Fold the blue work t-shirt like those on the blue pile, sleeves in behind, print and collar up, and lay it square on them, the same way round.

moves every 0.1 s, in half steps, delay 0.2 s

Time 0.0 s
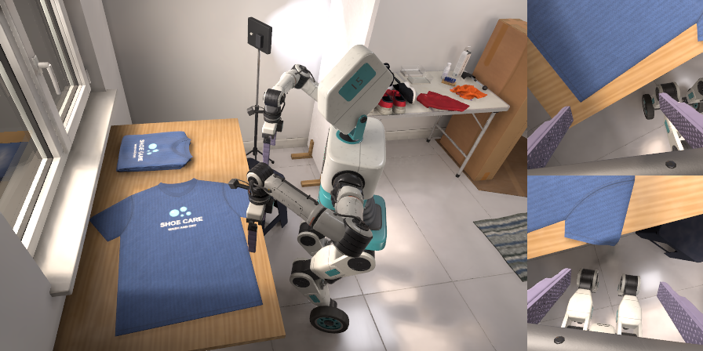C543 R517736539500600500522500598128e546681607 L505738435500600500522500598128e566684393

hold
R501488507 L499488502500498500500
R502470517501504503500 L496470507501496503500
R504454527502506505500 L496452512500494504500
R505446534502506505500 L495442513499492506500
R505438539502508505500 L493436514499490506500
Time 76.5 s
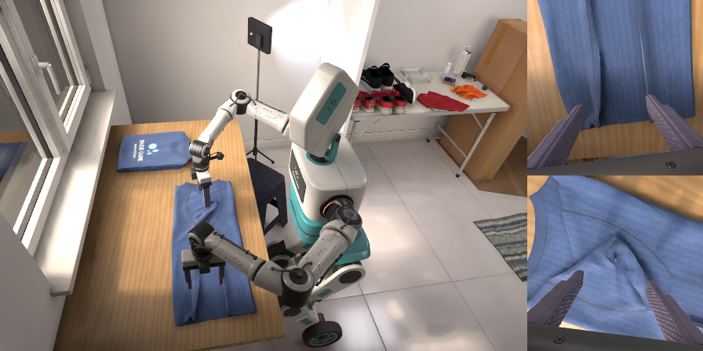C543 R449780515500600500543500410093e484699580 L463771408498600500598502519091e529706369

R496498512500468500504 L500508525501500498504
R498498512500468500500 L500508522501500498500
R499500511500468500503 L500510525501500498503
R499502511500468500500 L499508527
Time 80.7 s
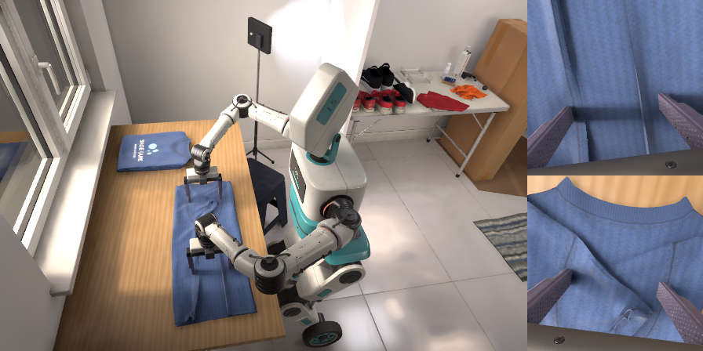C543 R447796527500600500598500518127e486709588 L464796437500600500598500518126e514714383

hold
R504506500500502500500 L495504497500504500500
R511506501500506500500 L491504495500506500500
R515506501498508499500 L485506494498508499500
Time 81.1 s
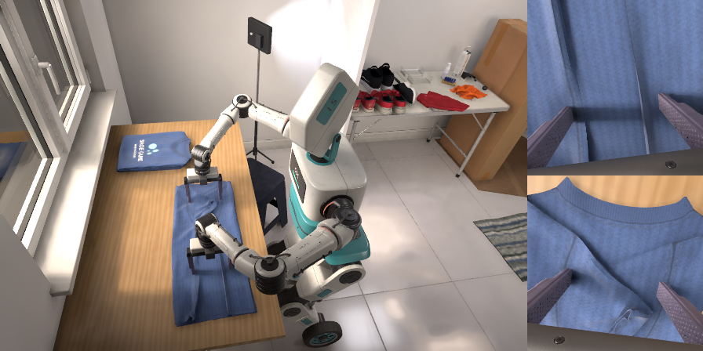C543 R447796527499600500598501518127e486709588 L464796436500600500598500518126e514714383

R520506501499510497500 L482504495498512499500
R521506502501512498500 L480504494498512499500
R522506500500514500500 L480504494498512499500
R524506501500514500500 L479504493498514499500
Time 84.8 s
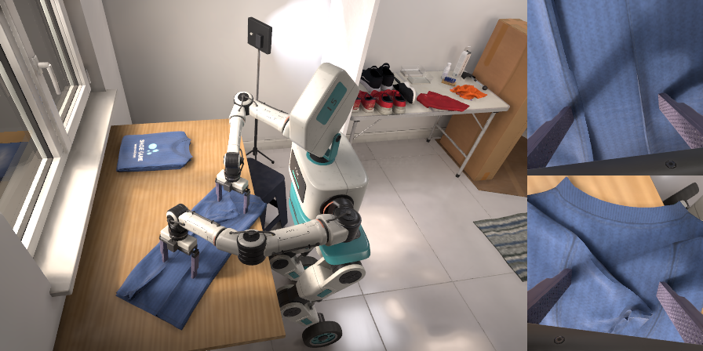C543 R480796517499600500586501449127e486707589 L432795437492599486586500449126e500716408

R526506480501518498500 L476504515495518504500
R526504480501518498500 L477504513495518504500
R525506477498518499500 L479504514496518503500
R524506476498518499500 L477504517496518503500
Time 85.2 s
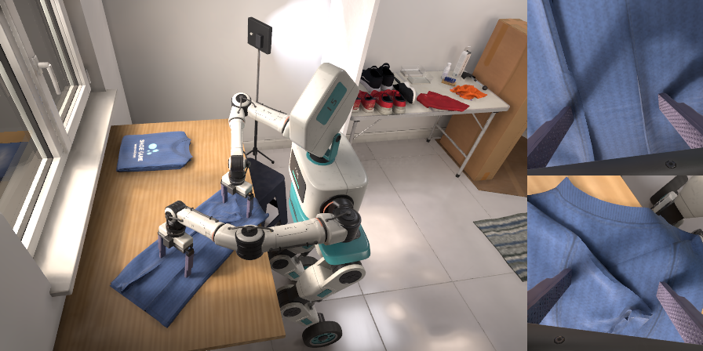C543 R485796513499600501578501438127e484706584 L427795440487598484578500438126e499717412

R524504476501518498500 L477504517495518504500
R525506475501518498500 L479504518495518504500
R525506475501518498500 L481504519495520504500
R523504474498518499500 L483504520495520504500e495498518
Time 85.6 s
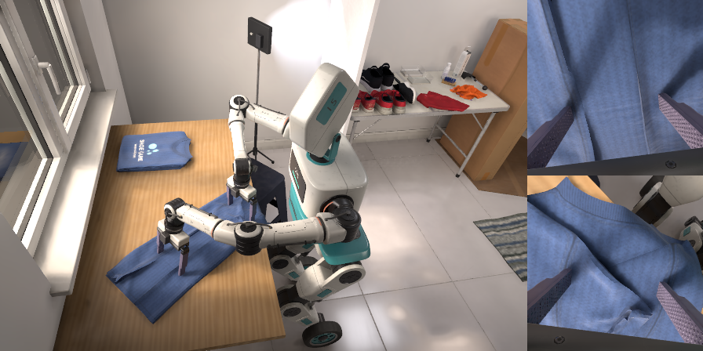C543 R490796508499600501569501428127e482706578 L423795443483597483570500428126e498718417

R521504473498518499500 L483504520495518504500e498496517
R520506474501518498500 L483504520495518504500
R518506474501518498500 L484504521497518505500
R518504474499518497500 L484504521497518505500
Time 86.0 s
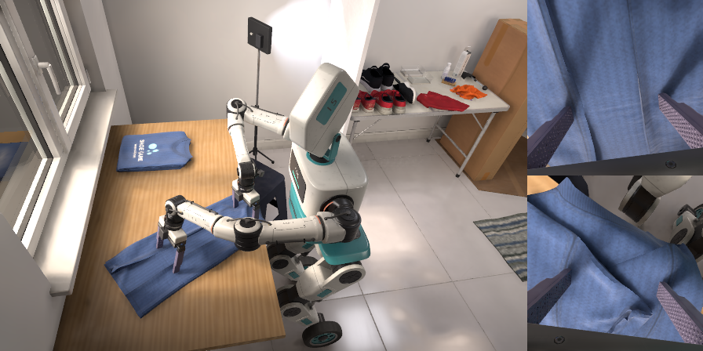C543 R494796502499600500559501419127e479706572 L419795447477596482559500420126e497717420

R517504473498518499500 L486504522495518504500
R517506473500516500500 L486504522497518505500
R515506472501516498500 L489504521497518505500
R515504472499516497500 L490504519498516504500
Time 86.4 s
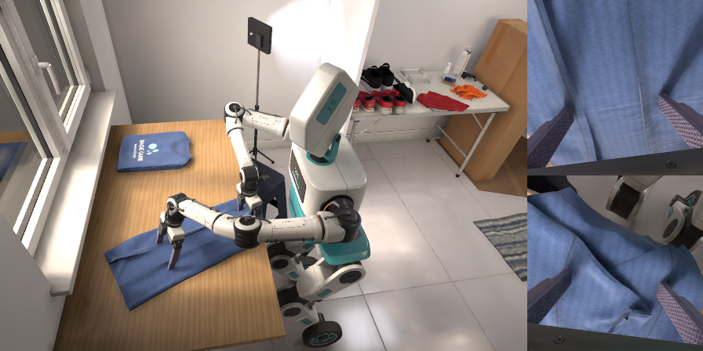C543 R497796497499600500548501412127e478707565 L416795452471594483548499413126e497717422

R514504473498516499500 L491504522498516504500
R511506474500514500500 L492504520497516505500
R511504474501514498500 L493504521497514505500
R511504474499514497500e498496474 L492504519498514504500
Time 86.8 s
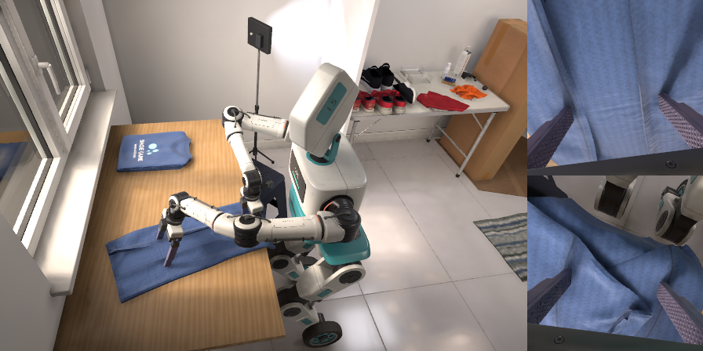C543 R500796491499600500538501407127e476708558 L414795456466593486538500407126e497718422

R508506477498514499500e499498477 L494504520498514504500
R507504479500514500500 L495504518498514504500
R507504479500512500500 L495504518500514504500
R507506479498510499500 L496504516500512504500
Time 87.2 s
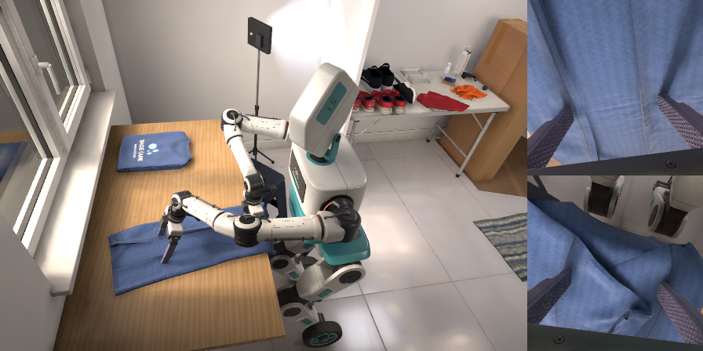C543 R502796486500600501528501404127e476707552 L413795459461591488529499404126e497718423

R506504480498510499500 L498504517498510504500
R505504482501510498500 L499504515499510502500
R504506484501508498500 L498504512499510502500
R503504490498506499500
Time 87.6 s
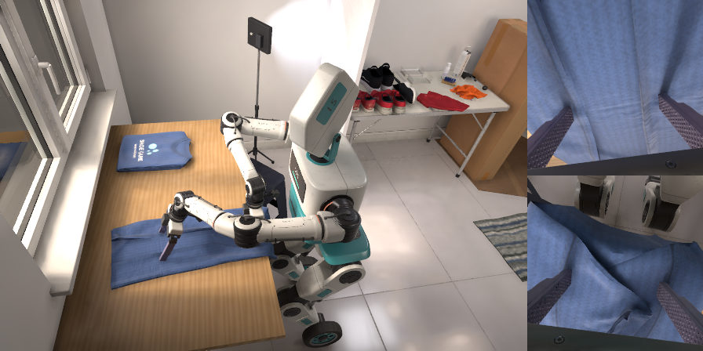C543 R503796482499600501521501402127e476708548 L412795463458590491521500402126e497718422

L500504504
hold
hold
hold
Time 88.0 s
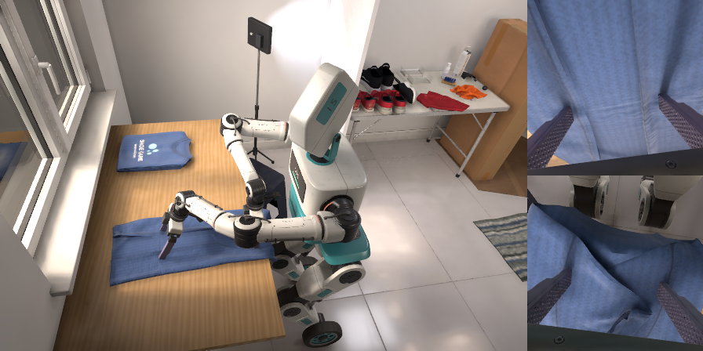C543 R503796480500600500518500402127e476708547 L412795464457590492518500402126e497718422

hold
R501502498 L501502503
R501490498 L501490503
R501478498 L501476503
R500468500 L500468500e501478498
R499466502 L503464499e503472495
R500466500 L504466500
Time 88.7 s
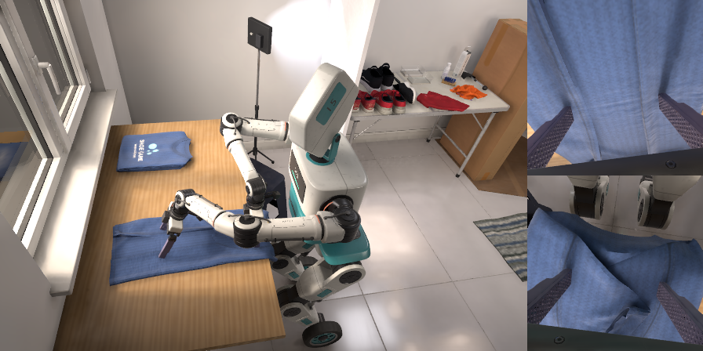C543 R503792480500600500517500402127e476706548 L412790464457590492517499402126e497715422

R500468500 L504468500
R500472500500496500500 L506472501503496499500
R497474501500490500500 L507474499505492498500
R495476504499484502500 L511476497510488498500
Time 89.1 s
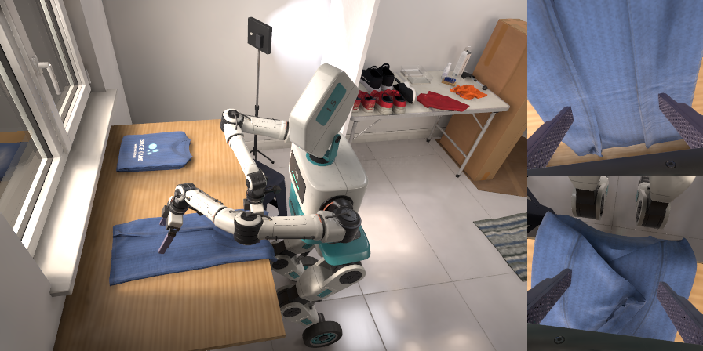C543 R503785480500600500518500402127e477702549 L413784464457590492518500402126e498711420

R492478507501480503500 L514478494512484499500
R489478512501480503500 L518480487513480498500
R484478514499478502500 L524482485513480498500
R481480519498478504500 L526482480514480498500
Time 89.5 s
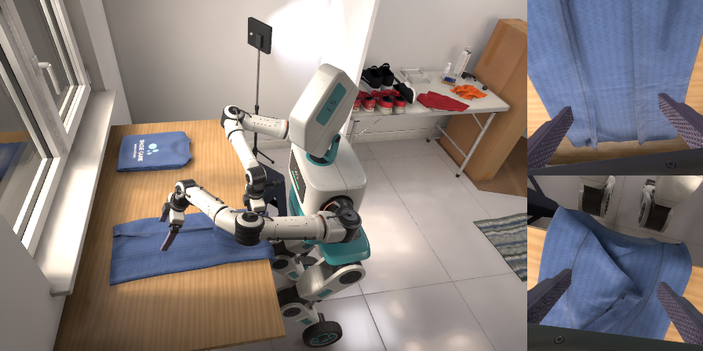C543 R502780481499600500530500405127e478700552 L415779463458591494528507404126e499708416

R477482522498478504497 L531482476514480498497
R475482525499476502500 L535482471513480498500
R473482526501476503496 L537484472514480496500
R470484527500476504500 L537484472514480496500e522482453
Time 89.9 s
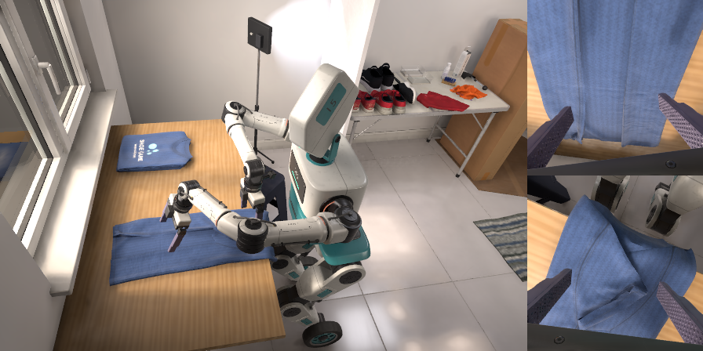C543 R498776486497600498546500411125e478699560 L422775458460592498542516411126e502705405

R469484529498476504500 L539484469515478497500
R469484529499478502500 L540486471515478497500
R468486526501476503500 L539488473514480496497
R467486524500476504497 L538486475514480496500
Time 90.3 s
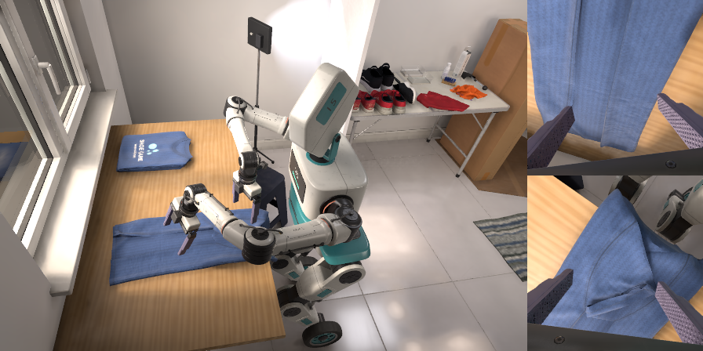C543 R490771493495600496563500422123e480698569 L431771451462592502558526423123e508703394

R470484523498476504500 L536484478515478497500
R470484518496474507500 L534486482515478497500
R469486515494474511500 L532488485517480498500
R470486514493472514500 L531488489520482497500
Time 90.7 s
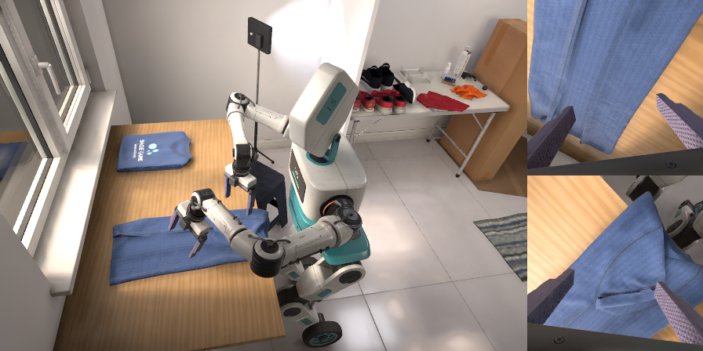C543 R483768498492599494577502436120e482699577 L439767446463593506570532436120e514702385

R469486511492472516500e518498539 L530486491521482495497
R470486509492472516497 L529488493521482495500
R470486509491470518496 L529488493522482498495
R469488508489470517500 L529488493522482498500
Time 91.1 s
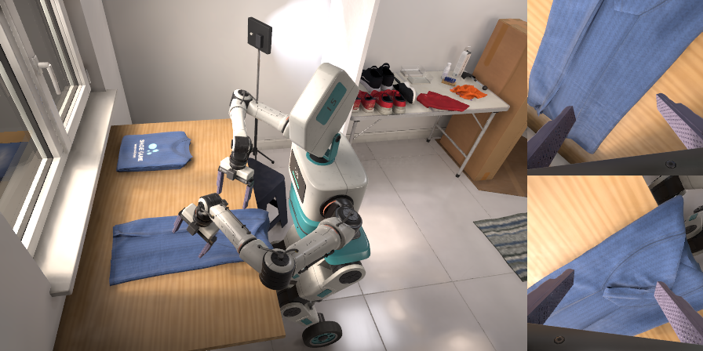C543 R478765500484598486587507451120e486699586 L445765444464592514578538450120e520703377

R471488507490472515500 L528488494520482497500
R469488507490474515500 L525488495520482497500
R469488507492474516500 L526488493520482497500
R472488506492474516500 L527488496520484497500
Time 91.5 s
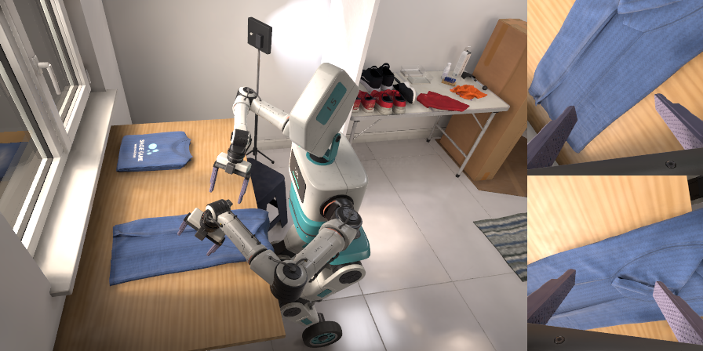C543 R471762502477594475594515470116e491703595 L451762443462590524584544468115e528705370

R472488506490474515497 L526490498520484497497
R470490505491474513500 L524492497518484496500
R471490503493476514496 L524490497517484498500e536504478
R474490502493476514500 L522490498517486498500e534498482
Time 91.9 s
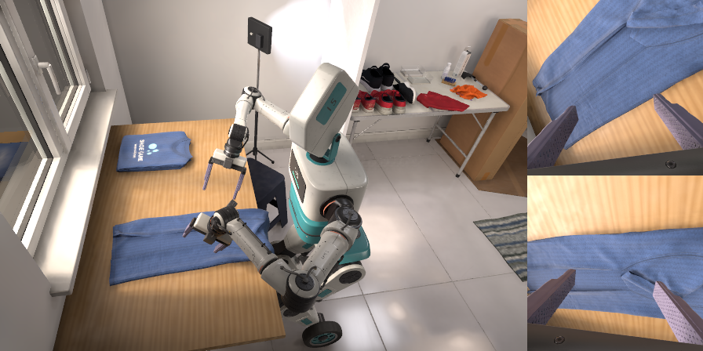C543 R465760503473589463596525488116e497707603 L457760442461586532588545486112e535708365

R476490503491476513500 L522492498517486498500e534504482
R476492503492478511500 L521492500517486498500
R476492503493478512500 L521492500515486497497
R477494501493480512500 L518494500514488498500
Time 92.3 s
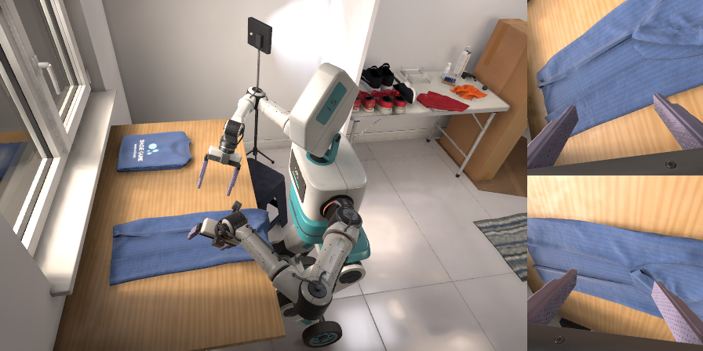C543 R459758504472583453594534504112e501710607 L462758441458582538589545503112e543708361

R479494500492482511500 L515496501514490498500
R488496501 L511496501
R496498500499496502500 L504498500503498499500
hold
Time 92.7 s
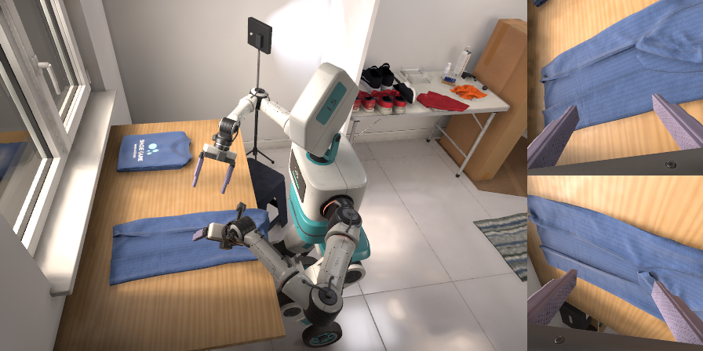C543 R454756504472578444589542515112e504712610 L466756441456579543589542515109e548710359

hold
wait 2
B497500500
B487500500
B473500500
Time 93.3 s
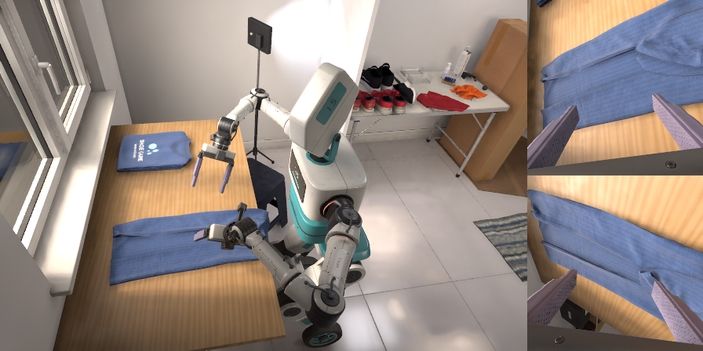C543 R454756504473578444589543516112e504712610 L466756441456579543589542515109e548710359

B460500500
B449500501
B442500501
B439500500
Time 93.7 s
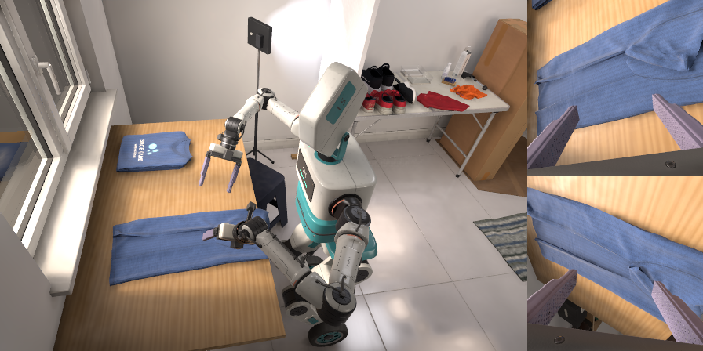C543 R467756506473578444589542516112e519712613 L478756443456579543590542515109e564710362

B440500500
B444500500
B452500501
B462500501
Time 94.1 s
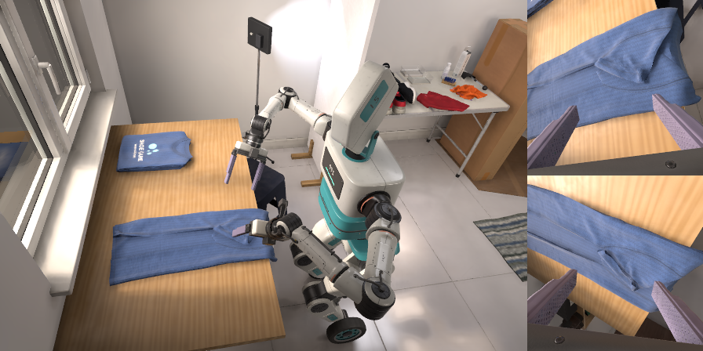C543 R493756511473578444589543516112e545712617 L505756448455579543589542516109e590710366

B475500500
B489500500
hold
hold
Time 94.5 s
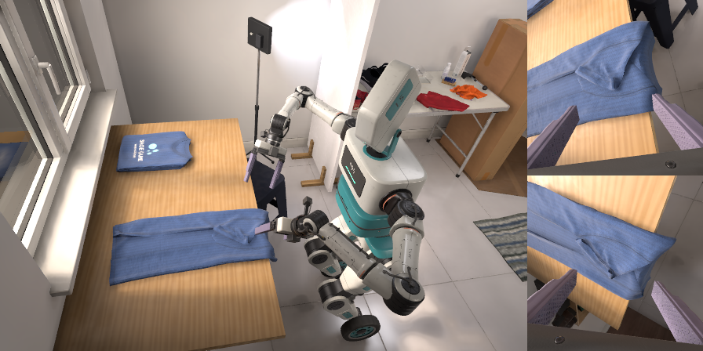C543 R508756513472578444589543516112e557712619 L520756450455578543589542516109e602710368

hold
hold
hold
R503510511500500500495 L507510490500500500497
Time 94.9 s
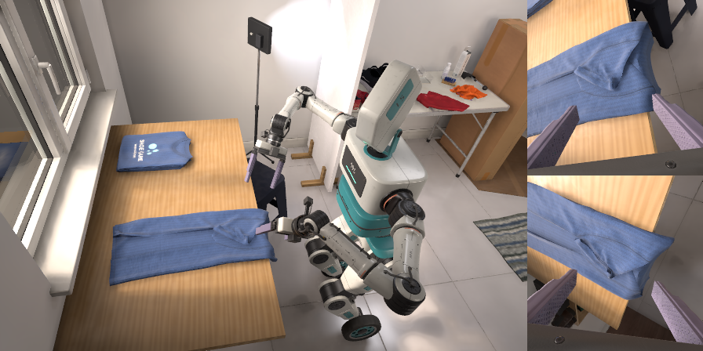C543 R507756513473578444589543516112e556712619 L519756450455579543589542516109e602710368

R508520524500500500490 L516520483
R511526531 L520526479
R511528531500500500485 L519528476
R511530531 L519530476500500500490
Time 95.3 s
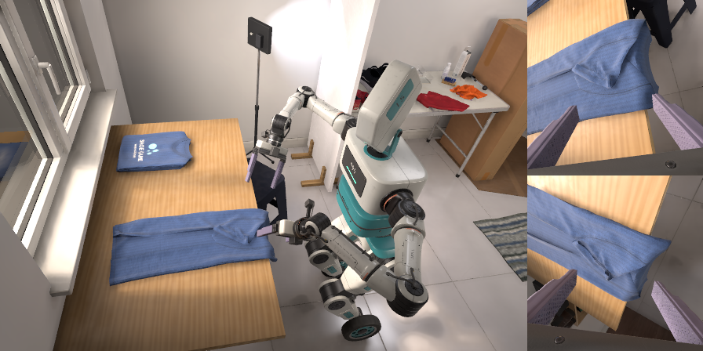C543 R509759516473578444589543516112e560714622 L521759448455578543589542516107e606712367

R511532531499500502495 L521534477499500502485
R513536532 L521536477
R513540532500500500494 L524538476500500500494
R514542530 L523540478
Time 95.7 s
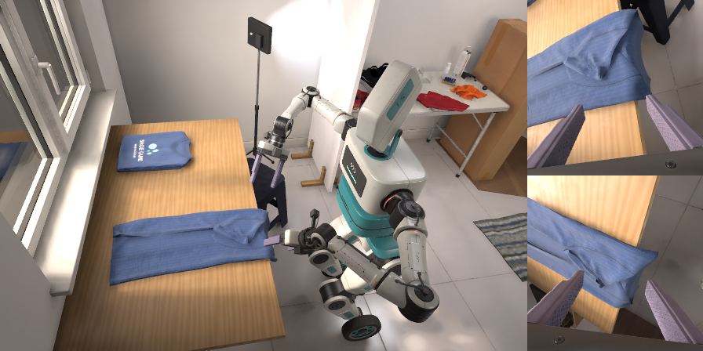C543 R511766523472578444589544516092e568716627 L526766443455578543589543516091e614715365

R515542528502500501495 L524544481500500500495
R514544525501502503500 L523544483499500502500
R513548523500502504500 L520546483499500506500
R511554522499500511500 L519554485498500512500
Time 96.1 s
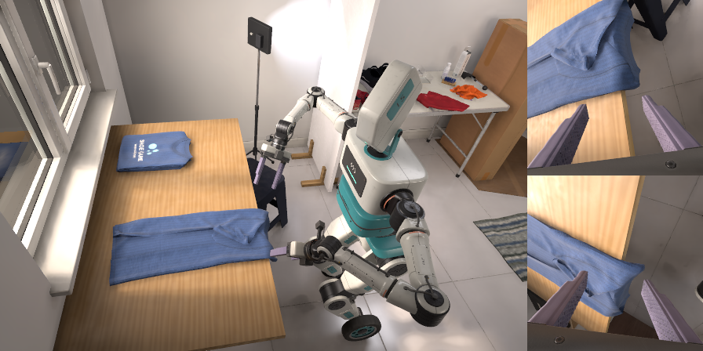C543 R514775530471578444588544516081e575718631 L531775438454578543589544516080e622718364

R511560522497500519500 L517560484495500518500
R512564520496500520500 L518564487496500520500
R513564518496500520500 L518564487496498520500
R511556513496500520500 L516556490496498520500
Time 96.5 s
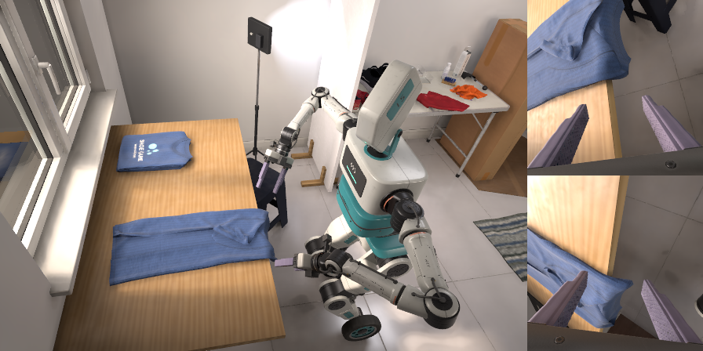C543 R517787534463573443583553515081e583720634 L534787435446574541584553514080e631720364

R511548510497500519500 L513548493497500519500
R507532508498500512500 L509532496497502514500
R503514504499500506500 L504514497
R500502500501500503500 L500502500
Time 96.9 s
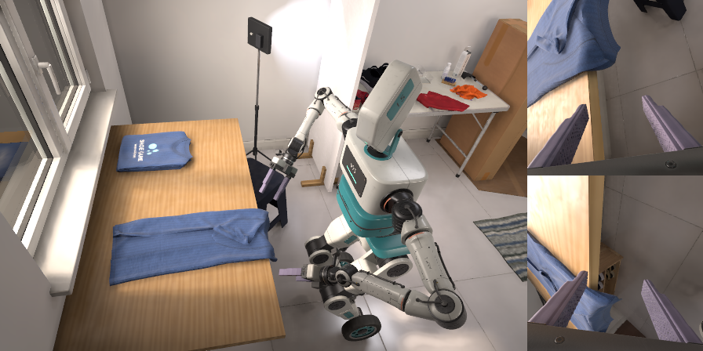C543 R520799537454566441575565513081e586721635 L538799433436566540575565514080e634721364

hold
hold
Re503502499
hold
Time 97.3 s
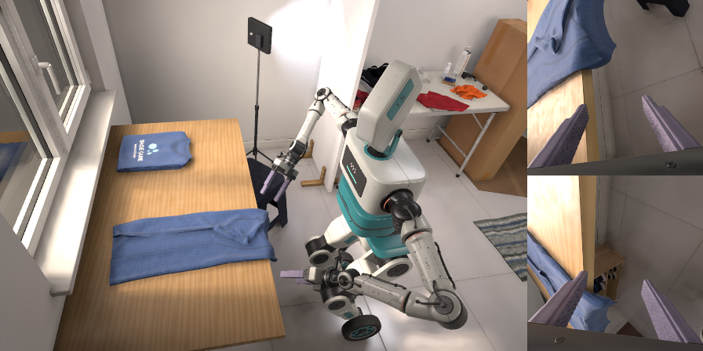C543 R520800537452565441574566513081e586721635 L538800433435565539574566513080e634722364

Re503502499
Re503502499
Re501502498
Re501500498
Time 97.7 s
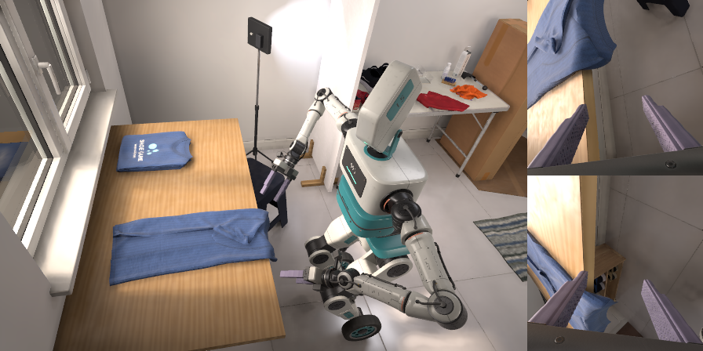C543 R520800537452565441574566513081e586722635 L538800433435565539574566513080e634722364

Re501500498
Re501502498
Re503502499
Re503502499
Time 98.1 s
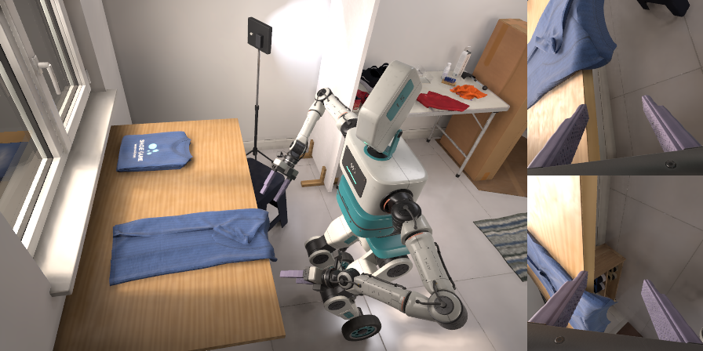C543 R520800537452565441574566513081e586722635 L538800433435565539574566513080e634722364

Re503500499
Re501502498
Re501502498
hold
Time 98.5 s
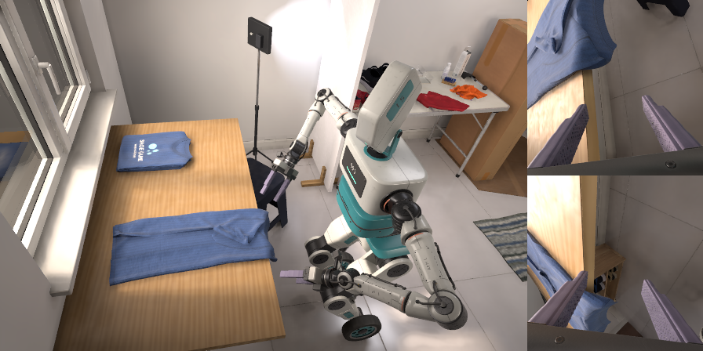C543 R520800537452565441574566513081e587722635 L538800433435565539574566513080e634722364

hold
hold
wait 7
R500502500499500502500 L501502498499500502500
R502506501498500508500 L503506499498500508500
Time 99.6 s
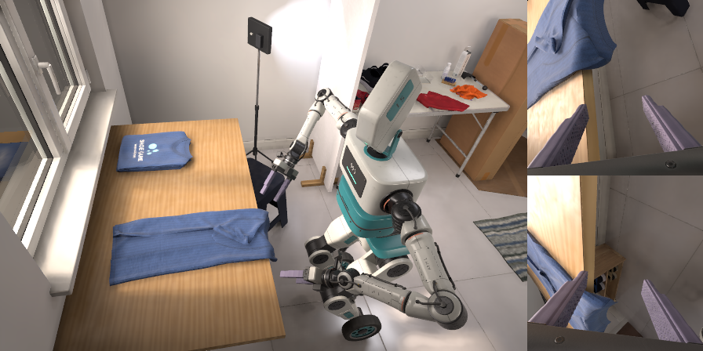C543 R520800537452565441574566513081e587723635 L538800433435565539574566513080e634722364

R504510502497500514500 L504510500497498514500
R506510501497500519505 L506512501498500517505
R505508498497500519500 L504510502497500519500
R505504498495502522500 L503504504496500520500
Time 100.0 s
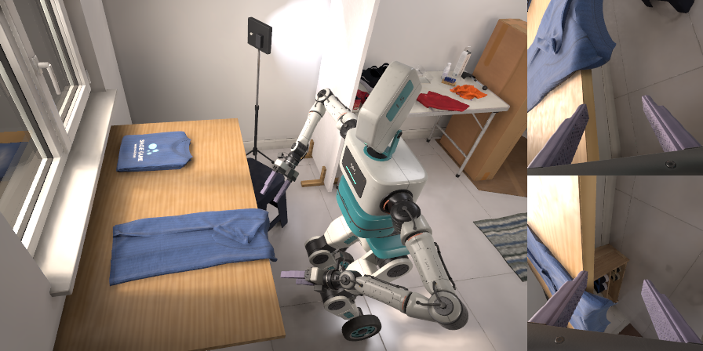C543 R520802537448561440569571512081e589725635 L539802433430561538569571512080e637725364

R506506497493504530509 L502504505495500522509
R507502490490506536500 L501502507496500525500
R509492482488506544504 L501500512495500527504
R514478469483506550500 L502498513494500529500
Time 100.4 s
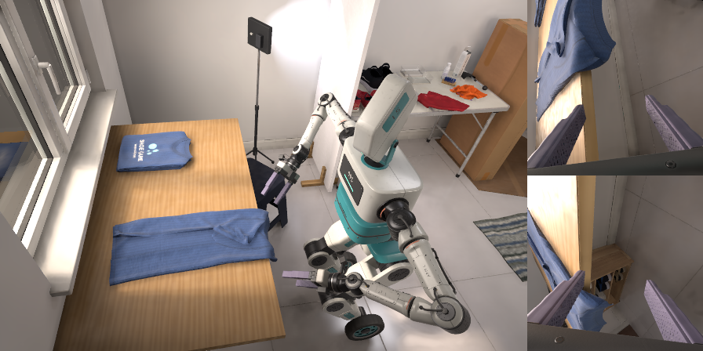C543 R520805538445557439563576515090e594733636 L539803433421550536557582510089e641734365

R517470455481504553503 L503496515495502527504
R515468449481506553500 L503494515496502525500
R512486461485510546504 L503492515496500525503
R510504472487512538500 L504492518496500525500
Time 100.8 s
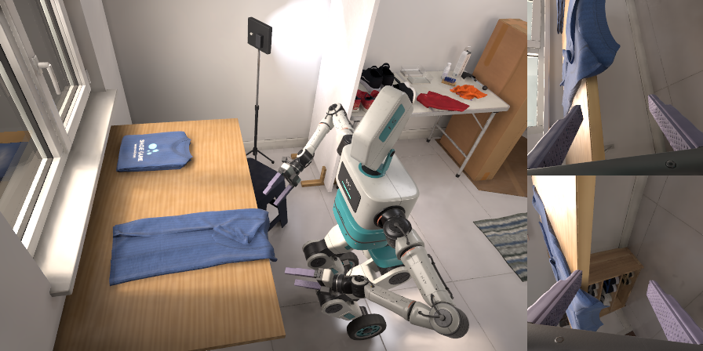C543 R523801536436538434542590512097e612754636 L540803437412533535537593506097e643743365

R510506472489516535504 L507492522495498522504
R512504468491520534500 L510490523494496520500e467526494
R514502464492524532503 L509488525493494514503e463524494
R516502461490528531500 L509488525492492511500
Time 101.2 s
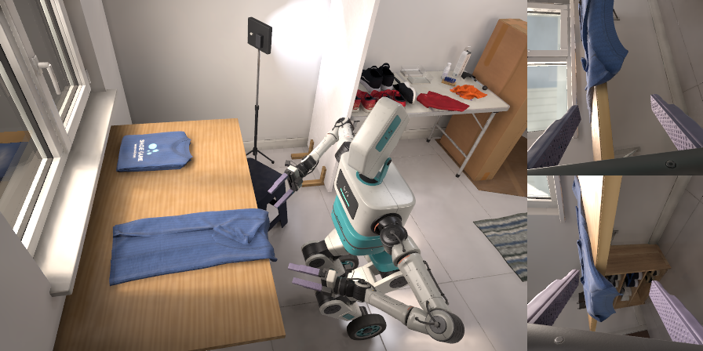C543 R525800534435524428526596508105e620767635 L541802440409516537519598505104e642753365

R519504456488530536500 L508490524492494511503
R515510454486534536500 L509492523494496511500e475526500
R513512453484536535500 L505494516496496507500
L503498508
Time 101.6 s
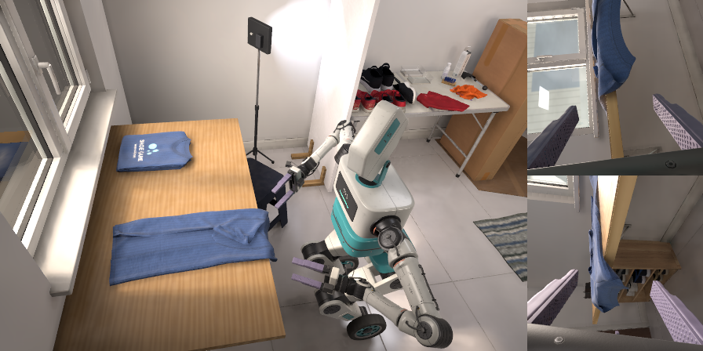C543 R527798532436519425518598509108e621767634 L542800445407505535506600502110e635759364

R510516455483538532503
hold
hold
hold
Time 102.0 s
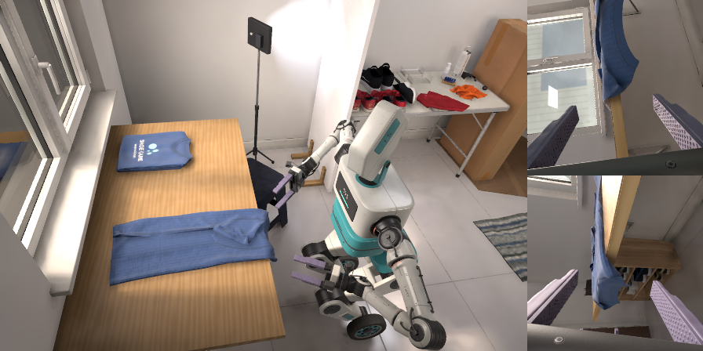C543 R528798532437518424516598510110e621766634 L543800446406502534503600501110e634760364

hold
R500500500500500500500 L500500500500500500500
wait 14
B496500500
B483500500
B467500500
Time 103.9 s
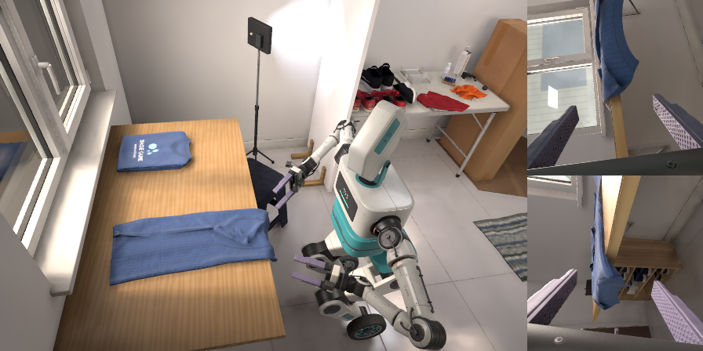C543 R528798532437518424516598510111e622766634 L543800446406502534503600501110e635760364

B455500500
B452500500
B458500500
B471500500
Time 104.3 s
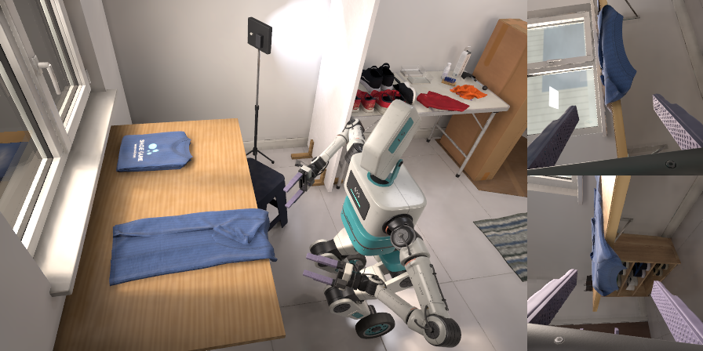C543 R545798535437518424516598510111e639766638 L560800449406502534503600501110e651760367

B487500499
hold
hold
hold
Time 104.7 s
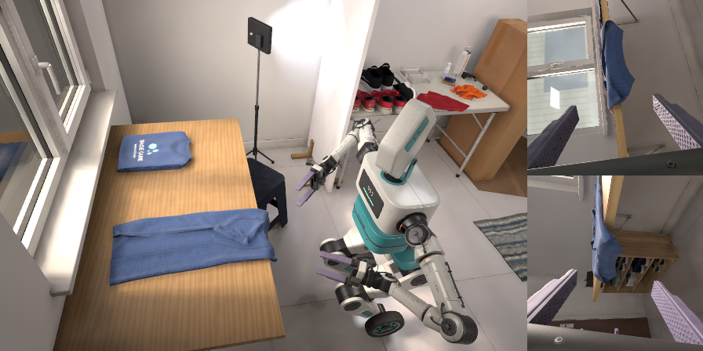C543 R553798536437518424516598510111e647766639 L568800450406502534503600501110e659760369

hold
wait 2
R501500498
R502498496500498500500
R506496492499494502500
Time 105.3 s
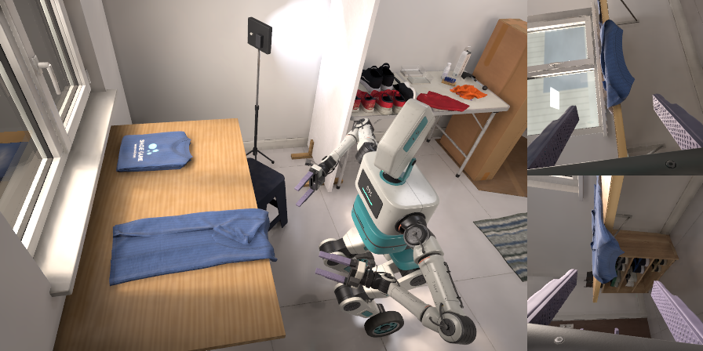C543 R553798536437518424516598510111e646766639 L568800450406502535503600501110e659760369

R508492489499492502500
R509488487498490504500e478480507
R512486481495488504500e473476508
R511482479495488504500e467476507
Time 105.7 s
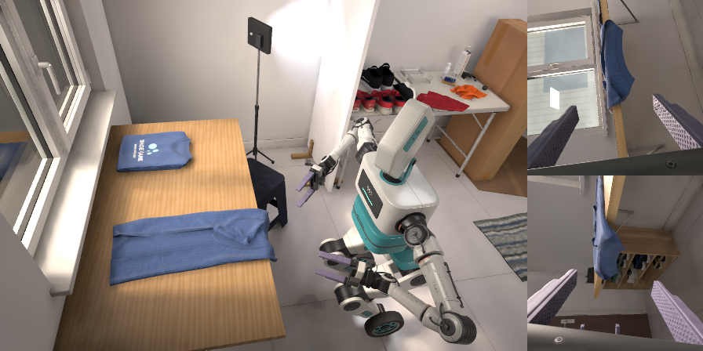C543 R554797534441516421514598510111e643764640 L568800450406502535503600501110e659760369

R509476478495488506500e462476507
R506472476492488507500e456476506
R501468476489490508500e451478504
R495464475486494509500e447480502
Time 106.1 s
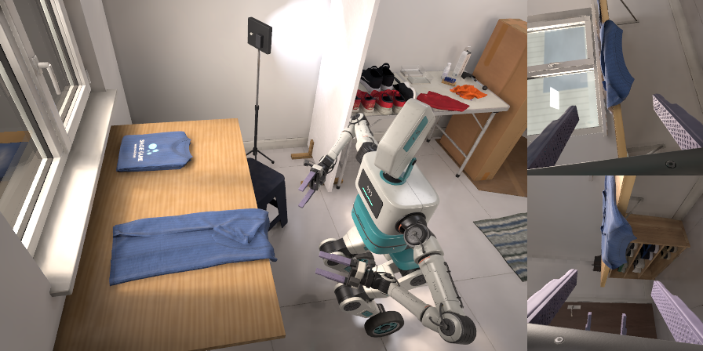C543 R556792530448511415510599507111e635758641 L568800450406502535503600501110e659760369

R488462476485498510500e442482499
R480462478485500510500e438486497
R473468479485504508500
R465474481486510504500e436500489
